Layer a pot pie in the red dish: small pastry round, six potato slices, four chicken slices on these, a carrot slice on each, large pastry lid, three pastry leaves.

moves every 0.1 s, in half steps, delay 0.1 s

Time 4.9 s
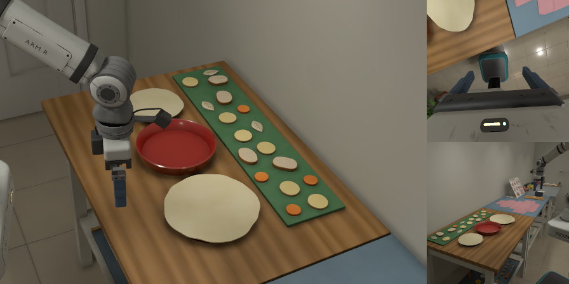C539 R468704465501600500520500402110e385605471

hold
B500500502
B500500507
B500500515
B500500526
B500500536
R500500502 B500500545
B500501555
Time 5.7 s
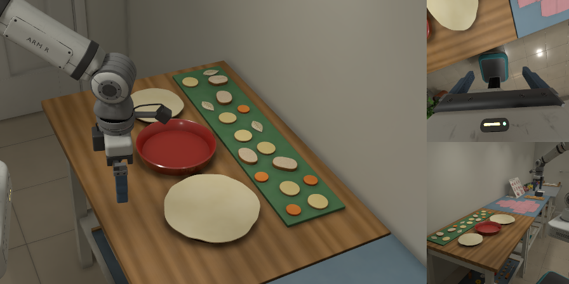C539 R468704469501600501523500403110e385605471

R500500502 B500501564
B501501572
B501501580
B501501588
R500500500 B500502595
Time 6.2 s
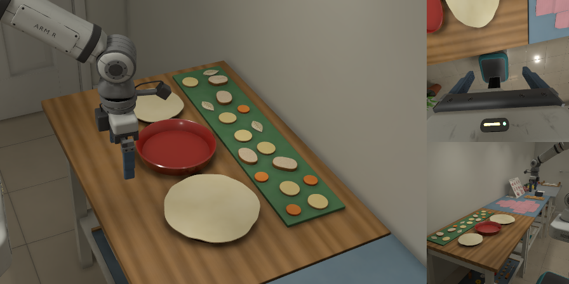C539 R466704486501600501539500408110e384605475

B501503601
R499500504 B501504608
R500500502500498500500 B500503614
B500504617
B502507616
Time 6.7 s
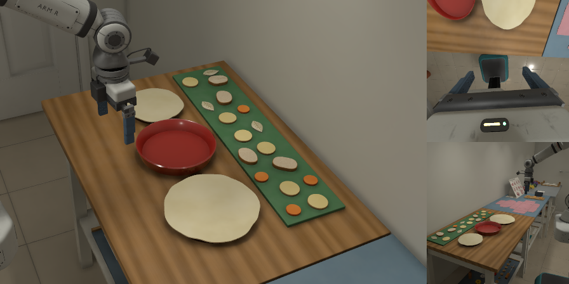C539 R458704512500600501562500422110e382605480

B500505615
R501500496 B498503616
B500509612
B500509609
B497505608
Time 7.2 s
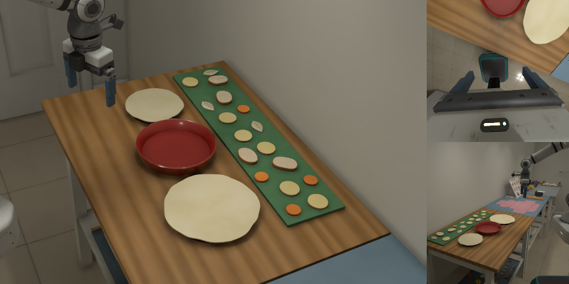C539 R441704539500600502583501444110e377605487

B502511605
B504513598
B501507590
B501508591
B502513582
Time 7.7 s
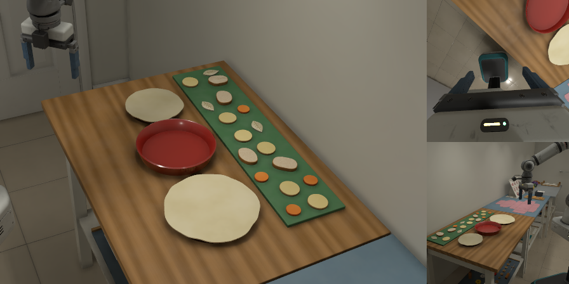C539 R412705563500600501597500476110e372605490

B500510579
R507498493 B500510579
B502514569
B501513560
B499511554
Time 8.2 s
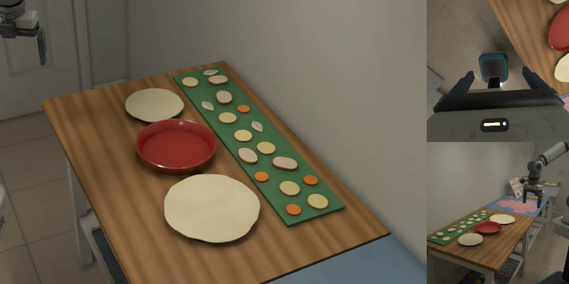C539 R391704571499600501600501498110e366605493

R512496490 B500514547
R495502505500502500500 B499514538
B498513532
B498514527
B498514517
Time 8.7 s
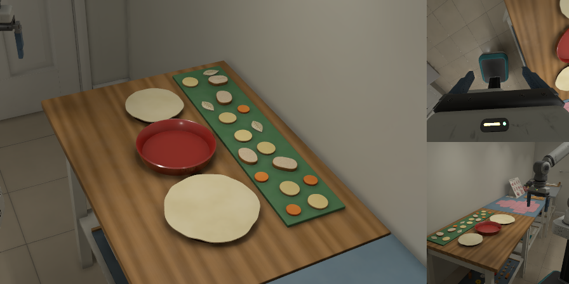C539 R375705576500600501599500511110e364605494

R500500502 B499514510
B507514506
R502500500 B518515501
B529513489
B536511482
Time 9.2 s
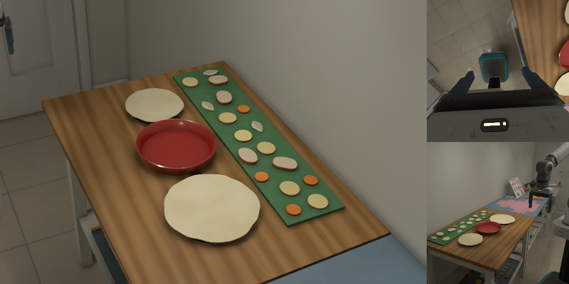C539 R367704580499600501598500518110e361605498

B539510481
B538510481
B533509481
B525509481
B514509481
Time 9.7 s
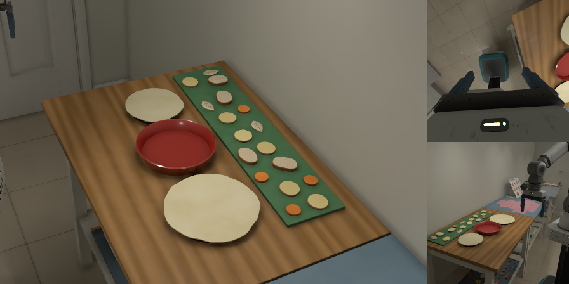C539 R364704600499600501598500519110e357605519

B504509479
B499508477
B499508475
B500507469
B502507459
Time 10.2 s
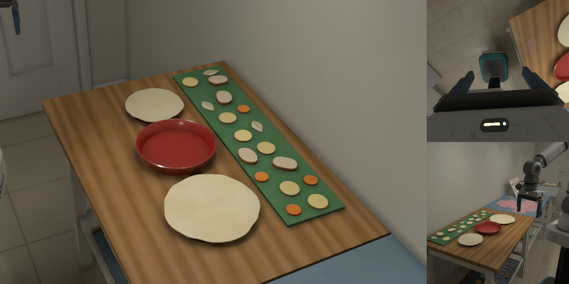C539 R366704605499600501599501516110e357605523

R502500498 B503507448
B505507438
B506506427
B507506417
B508505405
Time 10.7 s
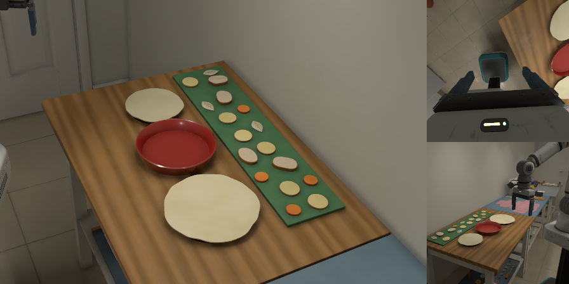C539 R376704607499600501600501506110e359605526

R502500500 B509504396
B511503388
B512502381
R502500500500502500500 B512502374
B512501369
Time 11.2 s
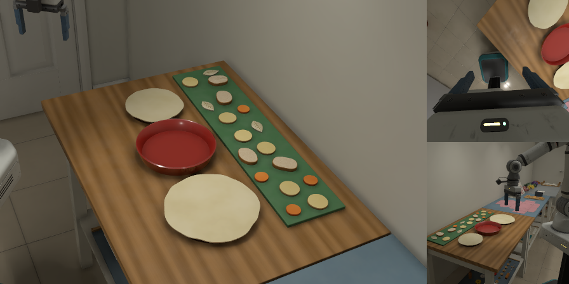C539 R401704605500600501598501481110e365605531

B513498370
B514496369
B514497370
B514496373
R496498497 B517492380
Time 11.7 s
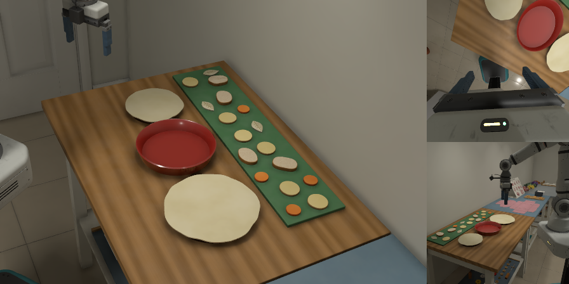C539 R432705592500600501586501449110e373605534

B515493385
B512496390
B513491401
B514488415
R508504500 B510492423
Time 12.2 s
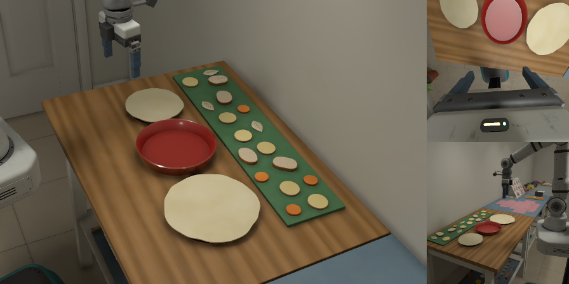C539 R458704570501600501565500424110e384605534

R483494505 B510489429
B510485446
R513506496500498502500 B507488455
B505488457
B504485466
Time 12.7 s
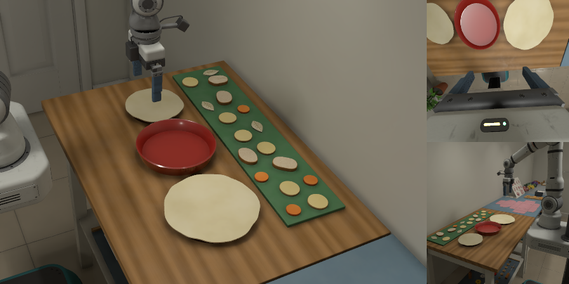C539 R472705552500600501547501412110e390605534

B502485473
B501485477
R495498503 B501484485
R504502503
hold
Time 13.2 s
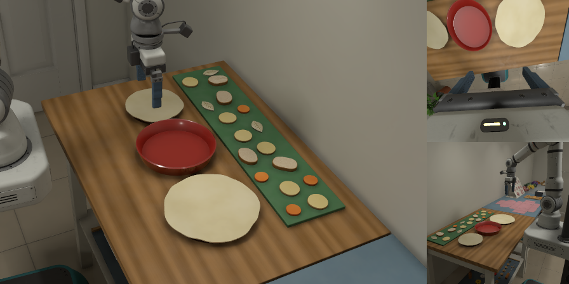C539 R474704545501600501539500408110e392605533

R496498501
hold
hold
hold
hold
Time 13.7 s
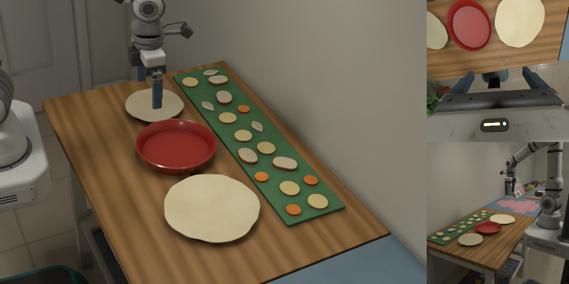C539 R474704545501600501539500408110e392605533

hold
hold
R505518527507492507460 B500500500
R510538555512484512460
R515552572515478517460
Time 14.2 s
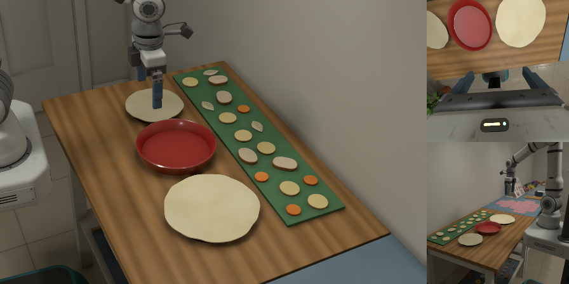C539 R474706546499600502541503409109e394605533

R516554578519476520460
R515556582521476520460
R516556580521476518460
R516556580519476518460
R516554580519476520465
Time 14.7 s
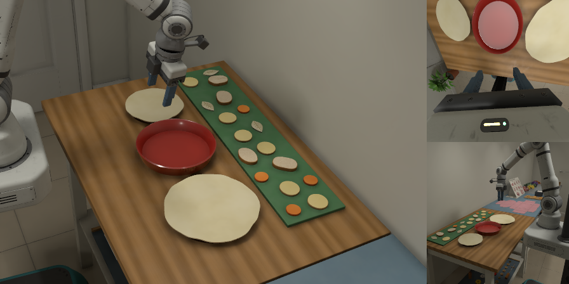C539 R479720567480597516557525422064e417611540

R516554580521476520500
R516554580521476518500
R514554578519476518500
R514552578519476520500
R514554578521476520500
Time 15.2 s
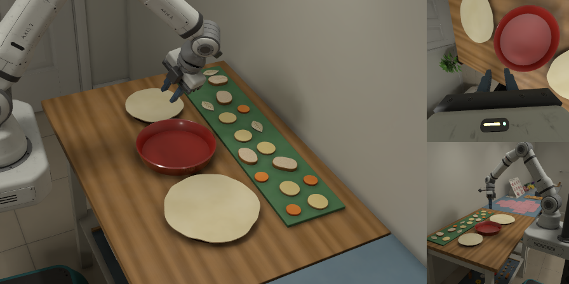C539 R483734588459588525566548442029e440624551

R516554578521478518500
R516556578517480517500
R516558578515482515500
R515560572512486510500
R514558566509490508500
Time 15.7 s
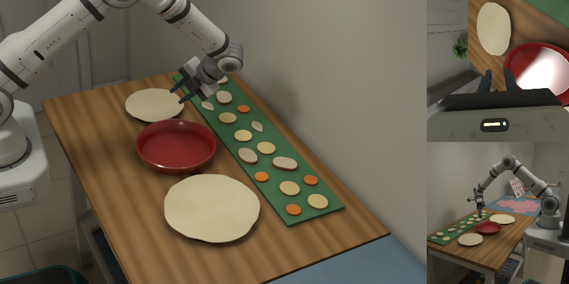C539 R488749609440575528566567465029e458647565

R515556562505494505500
R516556558
R515552552
R512544543
R507526526
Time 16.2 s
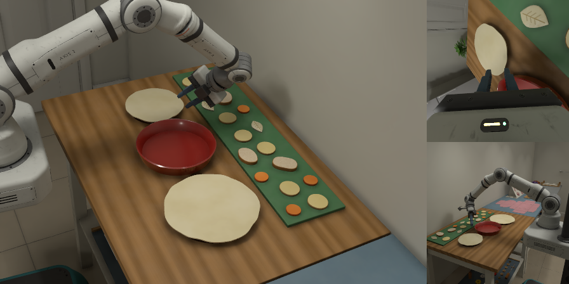C539 R492764625435571527565571472029e465667575

hold
R500498500
hold
R500504500
R493520503
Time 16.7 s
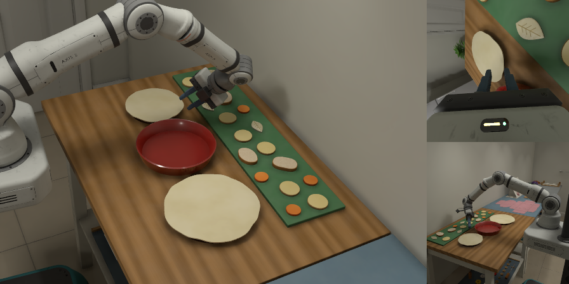C539 R493767629435571528565571472029e466671577

R487536504
R484546507
R484542507
R482528507
R478514508
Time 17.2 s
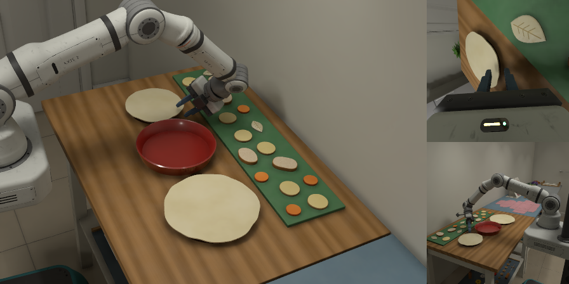C539 R490776630435571528565571472029e466676579

R476504510
R478498508500500500497
R487492504
R496484501
hold
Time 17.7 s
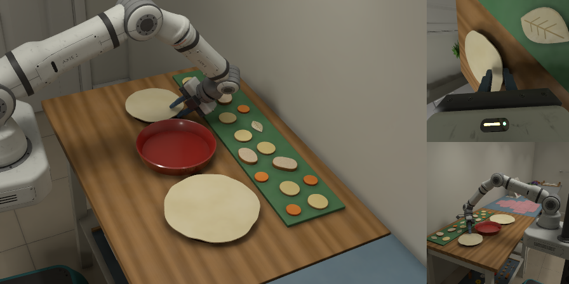C539 R485778632435571528565571472026e465674581

R500494500
hold
R500500500500500500497
hold
R500500500500500500497
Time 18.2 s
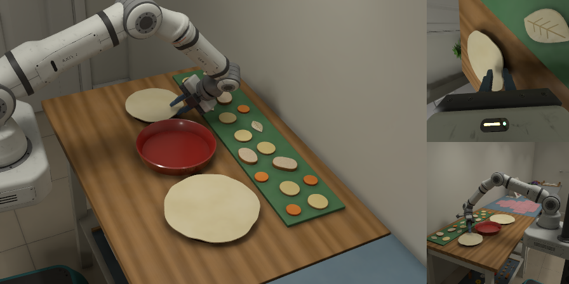C539 R485776632435571528565571472023e464673581

hold
R500498500500500500497
hold
R500500500500500500497
hold
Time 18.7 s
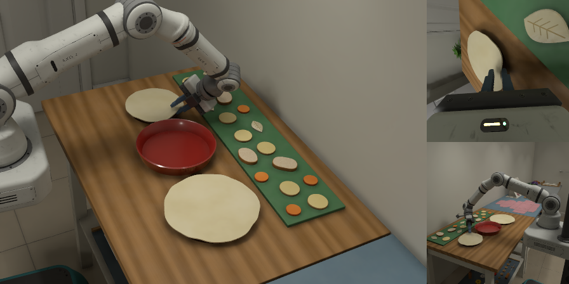C539 R485776632435571528565571472017e464673581

R500500500500500500497
hold
R498498500500500500497
hold
R500500500500500500497
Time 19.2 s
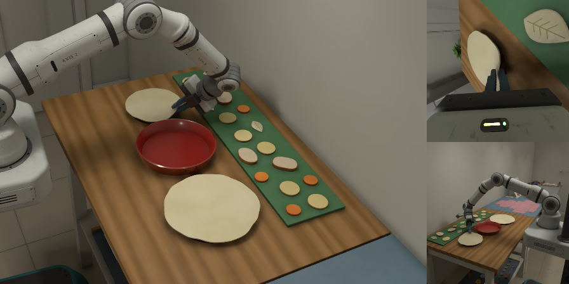C539 R485776632435571528565571472006e464673581

R500500500
hold
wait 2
R500500500500500500507
hold
hold
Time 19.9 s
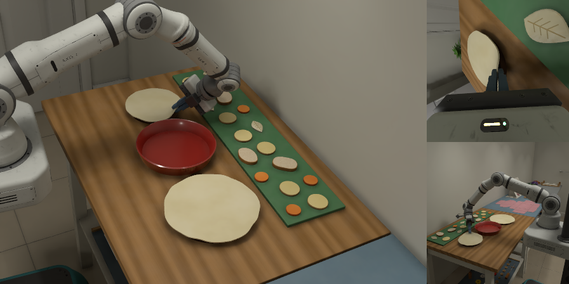C539 R485776632435571528565571472003e464673581

hold
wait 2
R496490501
R491478502
R487466506
R484456507
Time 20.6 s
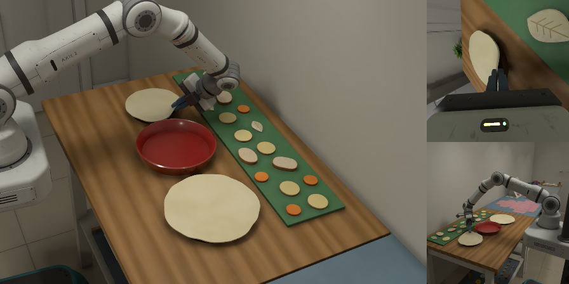C539 R484774633435571528565571472003e463671581

R478442510
R473430513
R467424514500500498500
R463422515499502496500
R458418519499504496500
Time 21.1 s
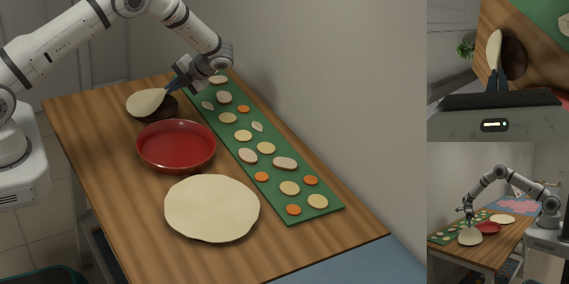C539 R478758636436571528565570472003e457657580

R454416520499504496500
R454416518497508495500
R457418510497510495500
R469428494497514495500
R482440476498518498500
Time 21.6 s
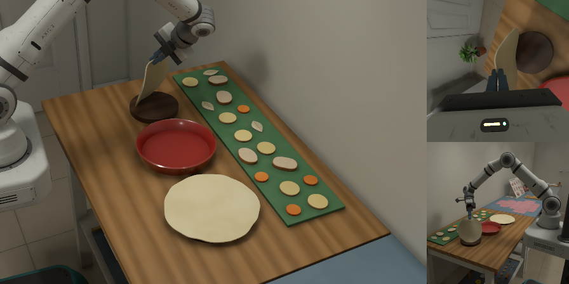C539 R466737640441575530567566466003e442638577

R498458457498522498500
R511472441498524498500
R524486425498526500500
R534498417500526500500
R536504415500526500500
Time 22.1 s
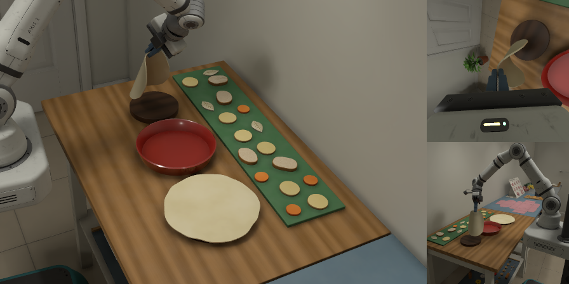C539 R466727628450577540560564452003e434625565

R535504421500526500500
R529502434500522500500
R522504447498516500500
R517502463498512500500
R511500476500508500500
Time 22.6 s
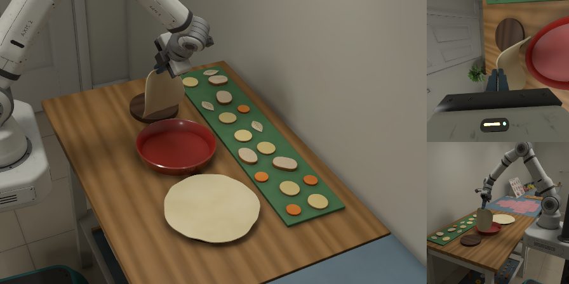C539 R474728608459576550548564441003e435621553

R505500487500504500500
hold
hold
hold
hold
